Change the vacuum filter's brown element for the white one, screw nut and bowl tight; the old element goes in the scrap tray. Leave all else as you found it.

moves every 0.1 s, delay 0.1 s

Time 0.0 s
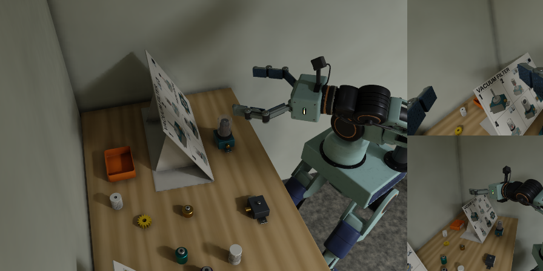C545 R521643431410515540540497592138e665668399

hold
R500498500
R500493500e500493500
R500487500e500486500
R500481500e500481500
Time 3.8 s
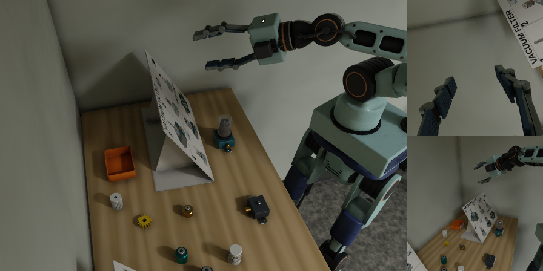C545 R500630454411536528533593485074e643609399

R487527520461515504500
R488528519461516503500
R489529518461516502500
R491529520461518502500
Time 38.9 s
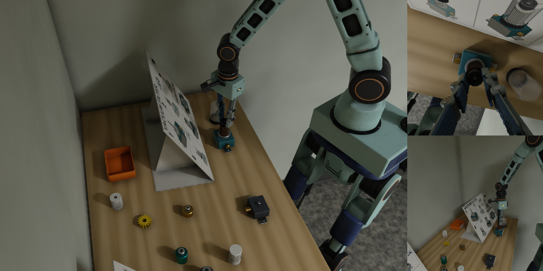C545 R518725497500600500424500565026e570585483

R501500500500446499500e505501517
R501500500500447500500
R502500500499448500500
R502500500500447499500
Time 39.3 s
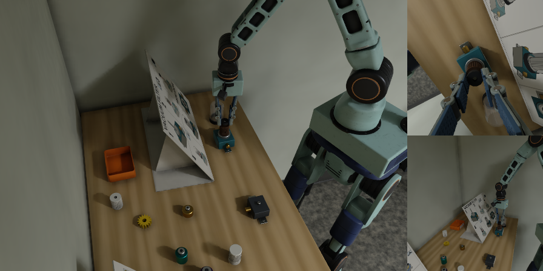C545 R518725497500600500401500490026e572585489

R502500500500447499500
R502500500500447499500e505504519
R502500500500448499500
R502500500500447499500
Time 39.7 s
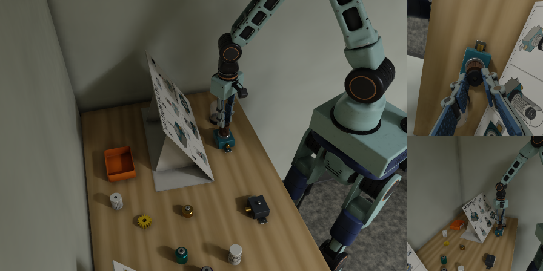C545 R518725497499600500438500422026e574587495

R502500500500447499500
R502500500500448499500e505506519
R502499501500448499500
R502499501500447499500
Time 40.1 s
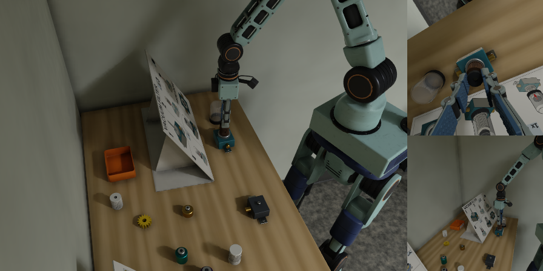C545 R518725496500600500512500401025e576589503

R502499501500447499500e505509521
R502499501500447500500
R502499501500448500500
R502499501500447500500e505512521
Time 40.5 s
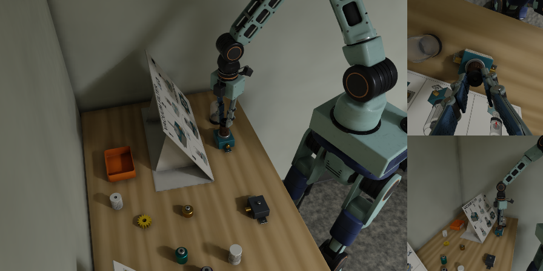C545 R519725497500600500580500440025e578592511

R501499501501448500500
R501499501501448500500e505514521
R501499501501447500500
R501499501500447500500
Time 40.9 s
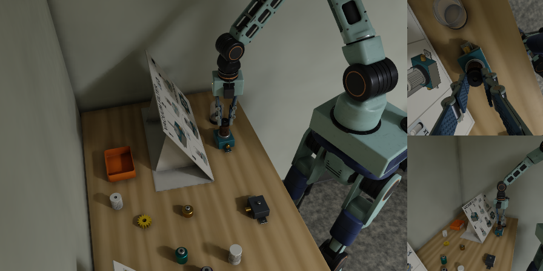C545 R519725497500600500599500514025e581597520

R501499501500447500500e505516520
R501499501500447500500
R501499501500448500500e505518518
R501499501501449500500
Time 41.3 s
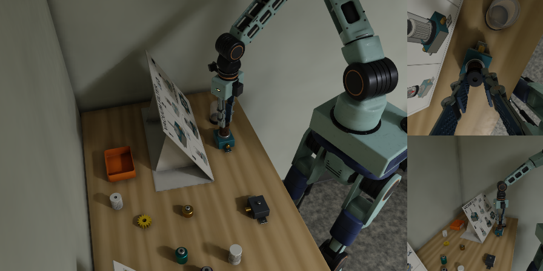C545 R519725497500600500558500581025e583604529

R501499501501456500500
R501499501500466500500e503512511
R501499501500481500500
hold
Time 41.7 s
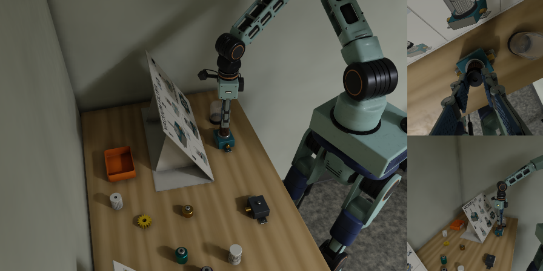C545 R519725497500600500497500600025e584611535

hold
R501499501500501500514
hold
hold
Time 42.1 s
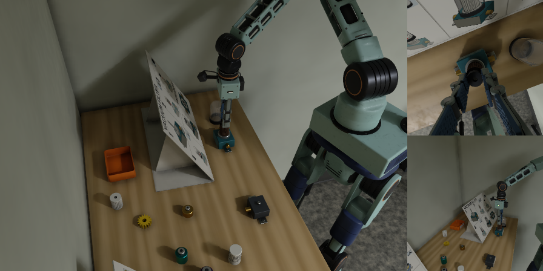C545 R519724497500600500491500600028e584611535

hold
R500500499500502500500
R500500499500513500500
R500500500500527499500
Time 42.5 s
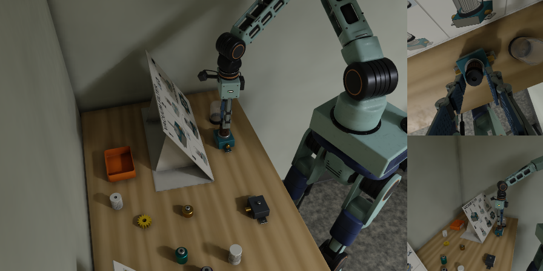C545 R519724497500600500492500600039e585611535

R500500500500540499500e497488489
R500500500500549500500
R501500500500552500500
R500500499500552500500e496484483
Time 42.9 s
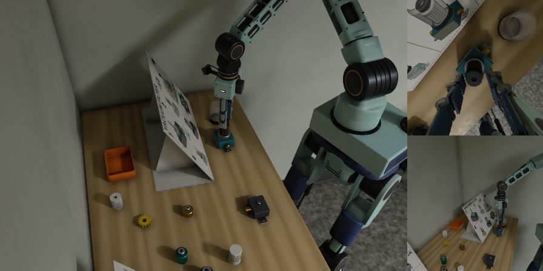C545 R519724497500600500546500589039e583606530

R500500500500552500500
R500500500500553500500
R500500500500553500500e496485481
R500500500500553500500
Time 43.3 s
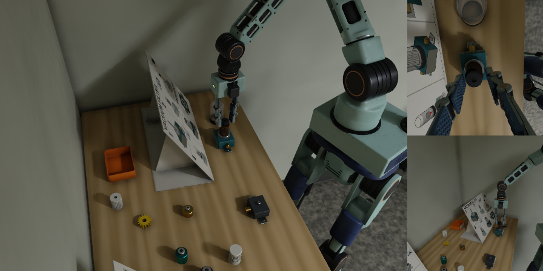C545 R519724497500600500596500529039e581599522

R500500500500552500500
R500499500500552500500e496489481
R500499500500553500500
R500500500500553500500
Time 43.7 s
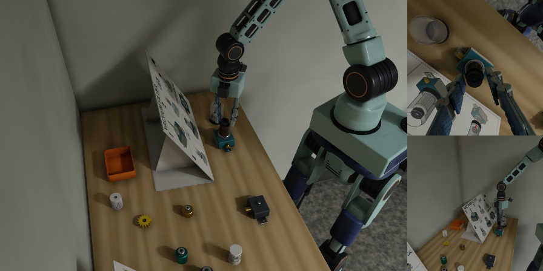C545 R519724497500600500588500452039e579593513

R500500500500553500500
R500500500500553500500e496493483
R500500500500553500500
R500500500500552500500
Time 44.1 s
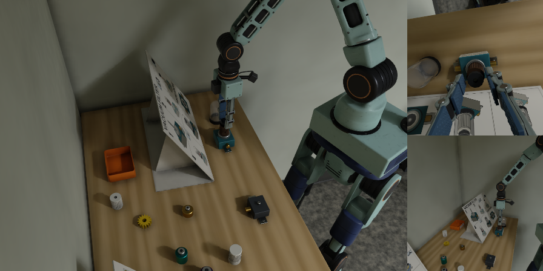C545 R519724497500600500526500404039e577589505

R500500499500552500500
R500500500500552500500e496495485
R500500500500552500500
R500500501500553500500
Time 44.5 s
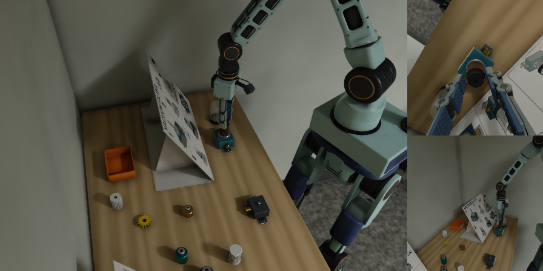C545 R519724496500600500450500414039e574587497

R500500500501552500500
R500500500501553500500e496498486
R500500500500553500500
R500499500500552500500
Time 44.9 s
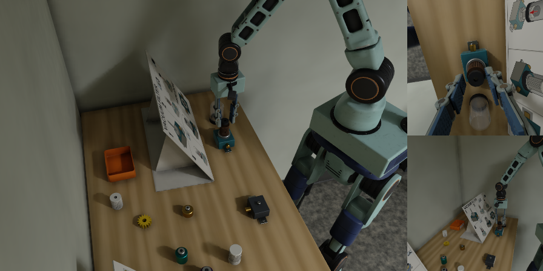C545 R519724497500600500403500476039e572586490

R500499500500552500500
R500500500500553500500
R500501500501553500500e496499488
R500500500501552500500
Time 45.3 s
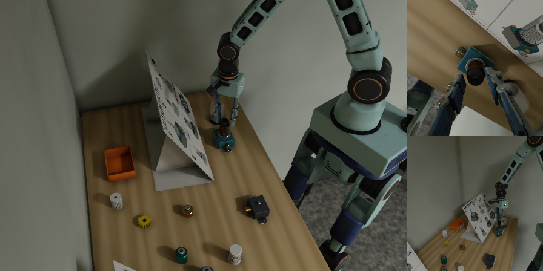C545 R519724497500600499415501553039e571585484

R500500500500552500500
R500500500500551500500
R500500500501544500500
R500500500501534500500
